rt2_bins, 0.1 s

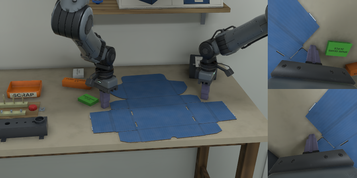R 281 -201 12, 0 0 -100, -82 57 0, 0. L 279 207 12, 0 0 -100, 81 58 0, 0. Base. Camera -969 351 746, 87 -18 -47, -19 -98 2

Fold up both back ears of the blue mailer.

0 128 130 128 128 128 128 252 128 126 128 128 128 128 254 128 128 128
